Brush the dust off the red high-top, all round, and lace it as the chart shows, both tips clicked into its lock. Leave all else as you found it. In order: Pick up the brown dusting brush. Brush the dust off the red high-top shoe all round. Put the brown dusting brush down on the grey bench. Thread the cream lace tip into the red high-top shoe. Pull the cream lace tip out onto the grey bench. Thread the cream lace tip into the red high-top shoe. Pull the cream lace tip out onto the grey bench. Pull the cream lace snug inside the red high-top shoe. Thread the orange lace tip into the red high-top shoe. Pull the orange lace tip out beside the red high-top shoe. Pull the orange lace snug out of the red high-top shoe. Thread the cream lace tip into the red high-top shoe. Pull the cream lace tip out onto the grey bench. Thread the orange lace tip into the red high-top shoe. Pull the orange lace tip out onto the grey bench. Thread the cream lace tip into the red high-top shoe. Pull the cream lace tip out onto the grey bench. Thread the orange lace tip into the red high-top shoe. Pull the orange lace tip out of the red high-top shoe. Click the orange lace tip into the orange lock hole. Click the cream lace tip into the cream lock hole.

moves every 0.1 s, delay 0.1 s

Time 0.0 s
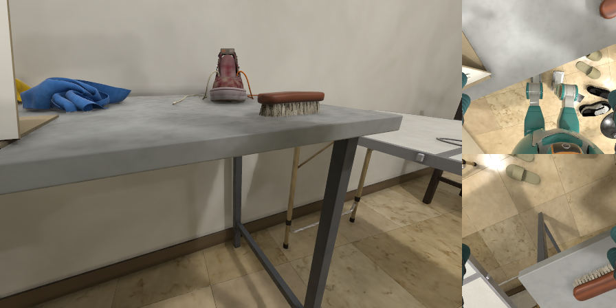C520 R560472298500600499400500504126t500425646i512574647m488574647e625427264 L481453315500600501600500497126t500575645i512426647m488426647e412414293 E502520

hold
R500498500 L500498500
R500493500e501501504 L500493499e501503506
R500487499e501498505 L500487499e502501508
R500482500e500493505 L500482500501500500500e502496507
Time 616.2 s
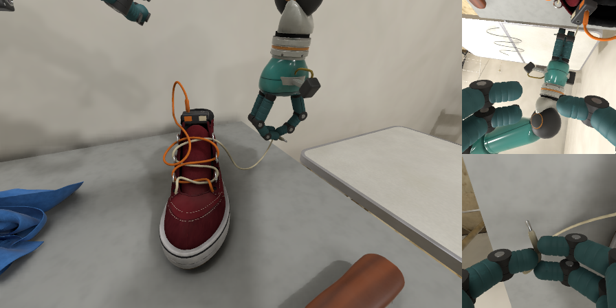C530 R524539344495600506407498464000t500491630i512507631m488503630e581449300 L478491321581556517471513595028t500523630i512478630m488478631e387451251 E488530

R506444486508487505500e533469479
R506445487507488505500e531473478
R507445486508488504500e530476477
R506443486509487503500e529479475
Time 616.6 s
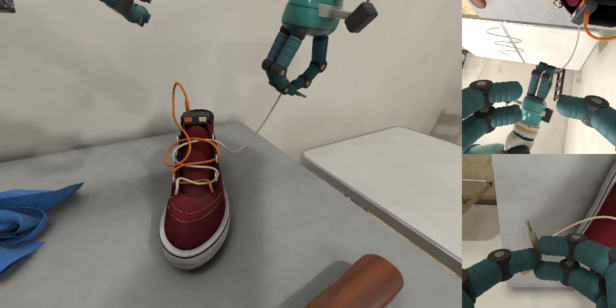C530 R526516338486598516415496447000t500491630i512507631m488503630e595436291 L478492321581556517471513595028t500523630i512478630m488478631e387451251 E488530

R506444486509487503500e525483476 L501500500
R506442487509488503500e524483474 L507501502501502500500
R507447487508489503500e521487477 L516505504502504500500e508515511
R507449489508490502500e519489478 L528506507505506499500e514525519
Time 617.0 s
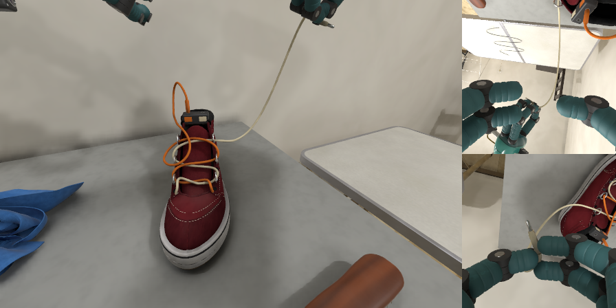C530 R529491333477594526427501432000t500491630i512507631m488503630e607428280 L479492321581556516472513595028t500523630i512478630m488478631e388451252 E488530

R507458490507491501500e515493482 L537510510506507499500
R506469494505494501500 L543510511507509499500
R507479498 L542508511507509499500
R505489501 L532508508505506499500e524521518
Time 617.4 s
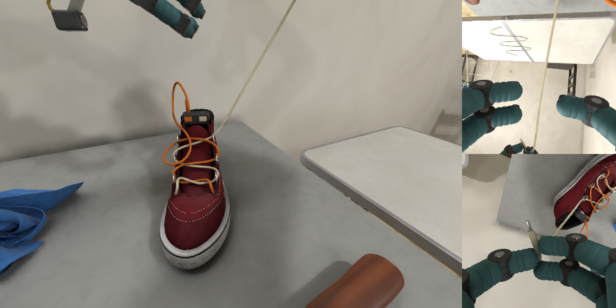C530 R531472328471590533436507423000t500491630i512507631m488502629e613424272 L494495325583554511483505598028t500523630i512478630m488478631e397460261 E488530

R503494501 L521505505503504499500
R501497500 L510503503502502499500
R501498500
hold
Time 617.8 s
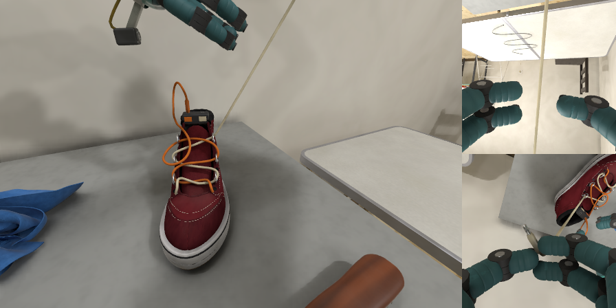C530 R533469329471590533436507423000t500491630i512507631m488502629e614424271 L504498327584553508490501600028t500523630i512478630m488478631e405466267 E488530

hold
hold
L503502499501498503500
L507503499502495506500
